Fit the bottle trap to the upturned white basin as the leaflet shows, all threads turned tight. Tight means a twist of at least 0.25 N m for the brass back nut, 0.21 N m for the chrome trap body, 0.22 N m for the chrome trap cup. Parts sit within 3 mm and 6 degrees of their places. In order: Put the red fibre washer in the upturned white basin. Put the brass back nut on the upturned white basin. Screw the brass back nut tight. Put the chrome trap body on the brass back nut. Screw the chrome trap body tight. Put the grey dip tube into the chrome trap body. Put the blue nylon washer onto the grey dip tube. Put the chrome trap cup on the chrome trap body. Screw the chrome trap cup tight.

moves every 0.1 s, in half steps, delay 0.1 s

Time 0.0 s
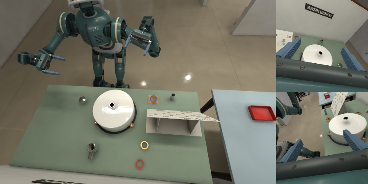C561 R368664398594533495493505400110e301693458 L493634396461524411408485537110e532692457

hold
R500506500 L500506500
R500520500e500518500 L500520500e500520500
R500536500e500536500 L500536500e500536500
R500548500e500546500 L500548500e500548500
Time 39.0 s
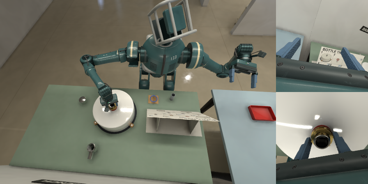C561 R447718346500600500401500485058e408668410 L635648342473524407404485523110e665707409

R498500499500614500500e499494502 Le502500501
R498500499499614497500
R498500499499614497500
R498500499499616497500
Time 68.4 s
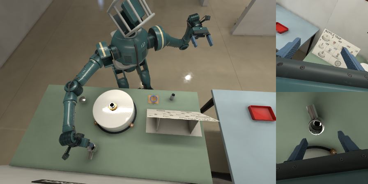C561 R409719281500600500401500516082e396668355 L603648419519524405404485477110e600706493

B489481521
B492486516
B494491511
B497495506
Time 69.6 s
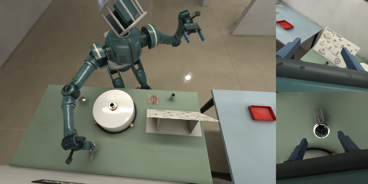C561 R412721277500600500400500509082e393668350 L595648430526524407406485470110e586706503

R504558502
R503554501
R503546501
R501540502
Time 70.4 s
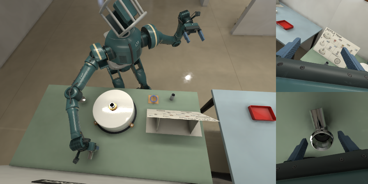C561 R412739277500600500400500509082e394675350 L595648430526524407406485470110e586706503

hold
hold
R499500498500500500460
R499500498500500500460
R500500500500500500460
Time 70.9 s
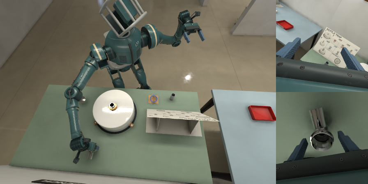C561 R412739277500600500400500509079e394676350 L595648430526524407406485470110e586706503

R501500502500500500460
R500500500500500500460
R500500500500500500490
R500494500500500500490
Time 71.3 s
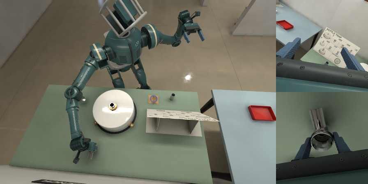C561 R412739277500600500400500509058e394676350 L595648430526524407406485470110e586706503

R500480500500500500490
R504462502500494500500
R512448506500482500500
R524440510500466500500
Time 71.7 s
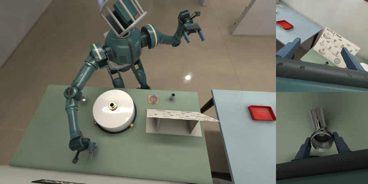C561 R412735278500600500400500507058e393674350 L595648429526524407406485470110e586706503

R537442516500450500500
R545444520500440500500
R547446523500436500500
R546446522500436500500
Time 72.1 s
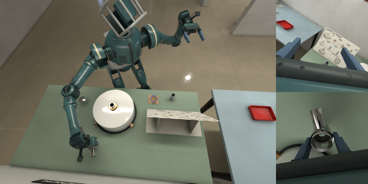C561 R419723281500600500403500475058e391670351 L595648429526524407406485470110e586706503

R548446520500436500500
R548446520500436500500
R546448522500438500500
R546448522500436500500
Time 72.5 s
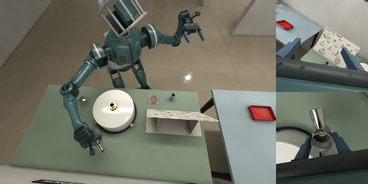C561 R429712285500600499425500434058e392666350 L595648430526524407406485470110e586706503

R548450520501436502500
R548452520501436502500
R546454522500436500500
R546456522500436500500
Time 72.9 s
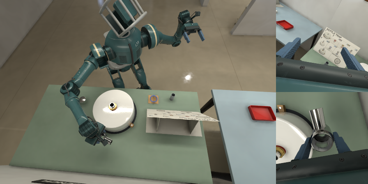C561 R439702289500600500463500407058e395662349 L595648429526524407406485470110e586706503

R546458522500438500500
R548460520500438500500
R545462520500436500500
R546462522500436500500
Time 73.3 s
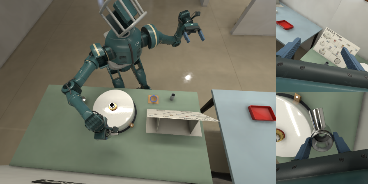C561 R448693294500600500508500400058e400659348 L595648430526524407406485470110e586706503

R548464520500436500500e527474496
R548466520500436500500e526464499
R546466522500436500500e527462501
R546468522500436500500e528462502
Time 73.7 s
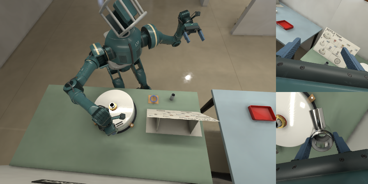C561 R458686298500600500552499415058e405653347 L595648429526524407406485470110e586706503

R546468522500436500500e532470500
R548466520500436500500e533468502
R546466522500436500500e534468503
R546466522498438501500e536472502
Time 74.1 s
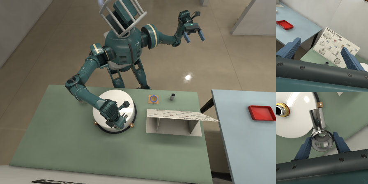C561 R468679303501600500585500448058e412647347 L595648430526524407406485470110e586706503

R546468522498436501500e537474504
R548468520500436500500e539470507
R545468520500436500500e541474506
R546466522500436500500e541472511
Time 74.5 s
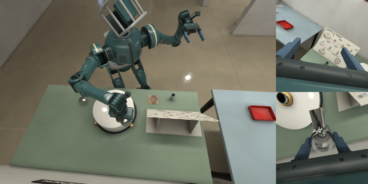C561 R478672307500600500600500491058e419641349 L595648429526524407406485470110e586706503

R546466522500436500500e542470512
R544468518498440501500e542476512
R539470517498448501500e538484510
R525480512500464500500e528492505
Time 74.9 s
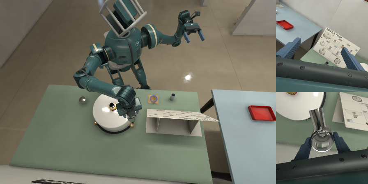C561 R487665312500600500593500536058e428635351 L595648430526524407406485470110e586706503

R512488506500484500500e514496503
R503498501500496500500e504498502
R500500500
hold
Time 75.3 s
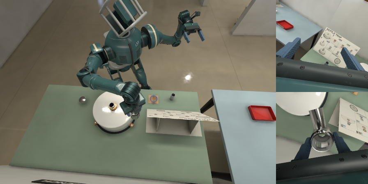C561 R491663313500600500586500550058e432634352 L595648430526524407406485470110e586706503

hold
B500501497
B498505487
B496510473
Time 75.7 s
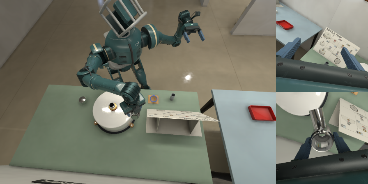C561 R490663313500600500586500550058e431634352 L595648429526524406406485470110e587706502

B493515458
B491519446
B490523436
B490526429
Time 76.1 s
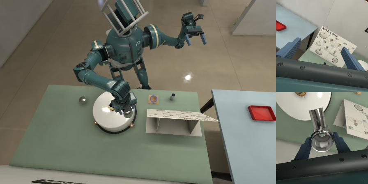C561 R478663316500600500592500540058e424634362 L595648420516524404403485480110e595706494

B489528425
B489528423
B489527425
B490525430
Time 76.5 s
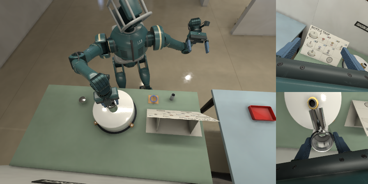C561 R456663327500600500598500520058e413634382 L592648403495524403401485501110e608706475

B491523437
B492519448
B494515459
B496509474
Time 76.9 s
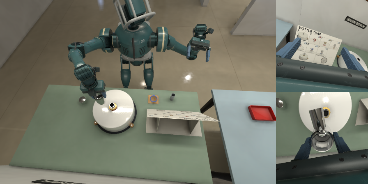C561 R439663339500600500600500501058e406634402 L587648389477524406403485520110e616706457

B498504488
hold
hold
hold
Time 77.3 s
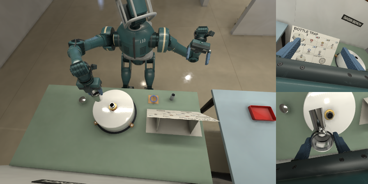C561 R435663343500600500600500496058e406634407 L585648385472524407404485524110e617706452

hold
hold
R500516500
R500538500
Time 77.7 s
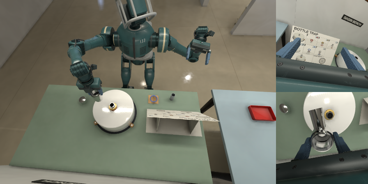C561 R435663342500600500600500497058e406634407 L585648385473524407404485524110e617706452

R499570497
R499592497
R499604497
R500602500
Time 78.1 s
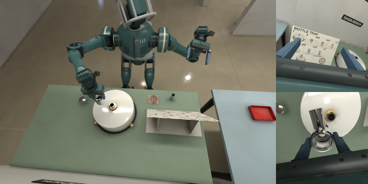C561 R435679342500600500600500497058e401640406 L585648385472524407404485524110e617706452

R500580500
R500552500
R502522501
R500508500
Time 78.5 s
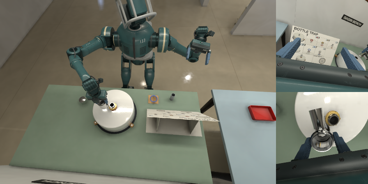C561 R435694342500600500600500497058e396648406 L585648385473524407404485524110e617706452

hold
hold
R515498505
R533500510
R552500516500502500500
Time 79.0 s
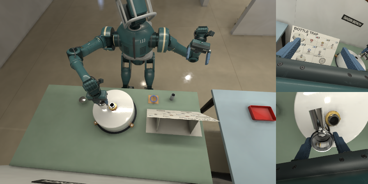C561 R436694342500600500600500496058e396648406 L585648385473524407404485524110e617706452

R557502518e518490493
R544508515
R525512508
R509518504
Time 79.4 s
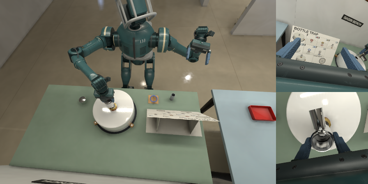C561 R446695346500600500600500495058e399647404 L585648385473524407404485524110e617706452

R502518501
R500516500500502500500
R500516500
R500516500
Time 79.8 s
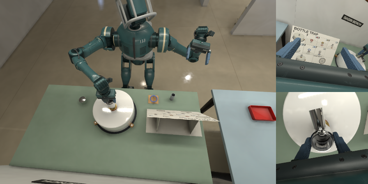C561 R447699346500600500600500495058e399648404 L585648385473524407404485524110e617706452

R500514500
R500510500
R500508500
hold
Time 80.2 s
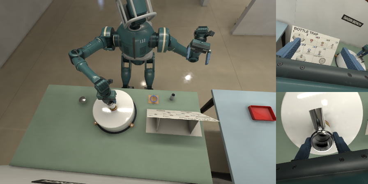C561 R447701346500600500600500494058e399650404 L585648385473524407404485524110e617706452

hold
hold
R500506500500514500500
R500502500501536498500
R500502500501568498500
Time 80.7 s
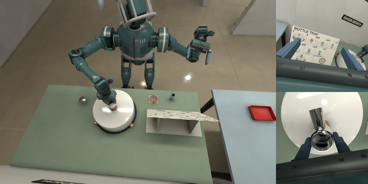C561 R447701346500600500600500491058e399650404 L585648385473524407404485524110e617706452

R500502500501594498500
R500502500501608498500e501488503
R500502500501610498500
R500502500499612497500
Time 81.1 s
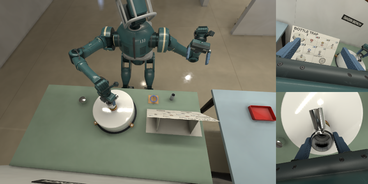C561 R447701346500600500577500437058e400648404 L585648385473524407404485524110e617706452

R500500500499610497500
R500502500499610497500e500486504
R500502500498610499500
R499502502498610499500
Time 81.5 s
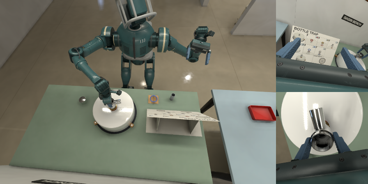C561 R447701346500600501509501400058e400646404 L585648385473524407404485524110e617706452

R499502502498610499500
R499502502500612500500
R499502502500610500500
R499502502500610500500e505482504
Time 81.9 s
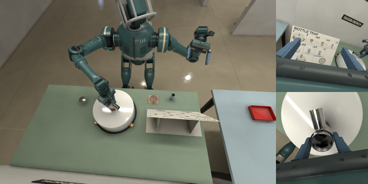C561 R447701346500600500435500424058e401644405 L585648385473524407404485524110e617706452

R499502502500610500500
R499502502500610500500
R501502503501610498500
R501502503501610498500
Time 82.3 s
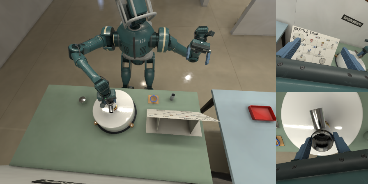C561 R447701346500600500400500494058e402641405 L585648385473524407404485524110e617706452

R501502503501610498500e508480506
R501502503501610498500
R501502503499610497500
R501502503499610497500
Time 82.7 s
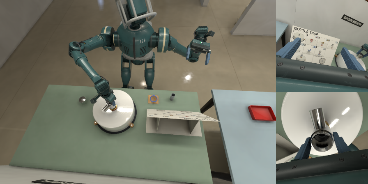C561 R447701346500600500426500567058e404637406 L585648385473524407404485524110e617706452

R501502503499610497500
R501502503499610497500
R502502501498610499500
R502502501500610500500e515478506
